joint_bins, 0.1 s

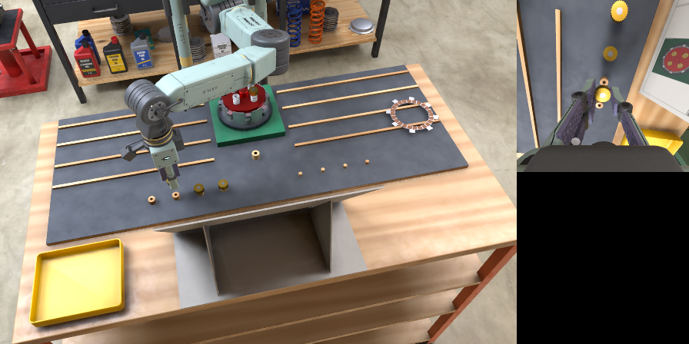R joints -18 104 81 75 79 103 20, 772 -213 91, 0 1 -100, 98 18 0, 23. Torso joints 563. Base. Camera 1438 -110 926, -60 10 -79, 20 98 -3

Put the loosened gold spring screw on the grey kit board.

128 126 129 130 129 126 127 25 128 128 128 128
